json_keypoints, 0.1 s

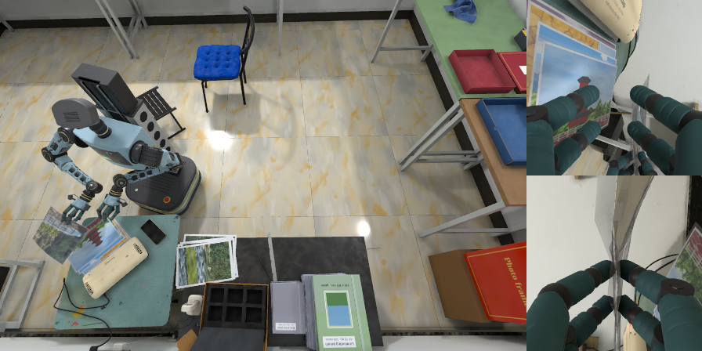R 476 -198 149, 99 -14 -3, -5 -13 -99, 0, tips 18 -6 132, 19 9 133, -19 8 133, -19 -7 132. L 393 -5 145, 90 -11 -42, 42 -5 91, 25, tips 19 21 131, 19 -20 131, -19 -20 131, -19 20 131. Base. Camera 471 968 1462, -40 -15 -90, -31 95 -2
{"right": {"points": [357.5, -180.8, 152.7, 476.7, -196.9, 158.6, 475.7, -199.5, 138.7], "thumb": [18.5, -6.3, 132.3], "index": [18.6, 8.8, 133.0], "middle": [-18.6, 7.9, 132.7], "ring": [-18.6, -6.8, 132.3]}, "left": {"points": [285.2, 8.3, 195.5, 402.5, -6.6, 165.0, 383.4, -4.2, 124.1], "thumb": [18.6, 21.0, 131.0], "index": [18.6, -20.4, 130.8], "middle": [-18.6, -20.4, 130.9], "ring": [-18.6, 20.4, 130.9]}, "base": [0.0, 0.0, 0.000]}

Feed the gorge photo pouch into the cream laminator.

{"right": {"points": [357.8, -181.7, 152.2, 477.0, -197.8, 158.1, 476.0, -200.4, 138.3], "thumb": [18.6, 21.8, 113.7], "index": [18.6, -32.6, 102.3], "middle": [-18.6, -30.8, 102.9], "ring": [-18.6, 30.6, 102.8]}, "left": {"points": [285.4, 7.3, 195.3, 402.6, -7.5, 164.6, 383.7, -5.2, 124.0], "thumb": [18.6, 21.1, 131.2], "index": [18.6, -20.2, 130.7], "middle": [-18.6, -19.9, 131.2], "ring": [-18.6, 19.9, 131.2]}, "base": [-2.4, 7.7, -0.007]}
